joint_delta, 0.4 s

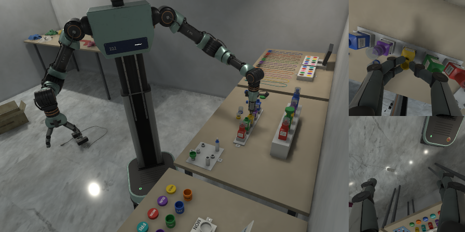R joints 0 38 109 39 -105 -90, 410 -386 222, 0 0 -100, -21 98 0, 126, tips 0 -75 146, 12 74 147, -12 74 147. L joints 3 51 62 48 -79 128, 358 638 117, -9 6 -99, 85 -51 -11, 7, tips 0 12 143, 12 -11 145, -12 -15 146. Torso joints 901. Base. Camera 1419 -7 897, -82 14 -55, 23 97 -9

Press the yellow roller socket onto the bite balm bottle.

R501499499500500500500i500500500m500500500 L514484481478499492493t500471481i500521489m500529485 B500500500
